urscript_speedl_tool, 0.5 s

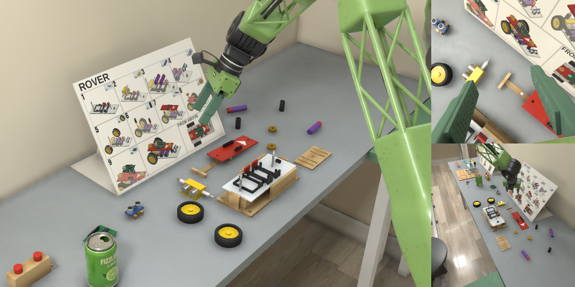R -4 820 1454, -46 88 -13, -22 3 98, 66. Base. Camera 1794, 2 53 85, 100 -4 0

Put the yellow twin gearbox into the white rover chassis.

speedl(in_tool([-0.059, -0.140, 0.187, 0.58, 0.29, -0.93]), a=5)
rq_move(93)
set_base([0.000, 0.000, 0.000])
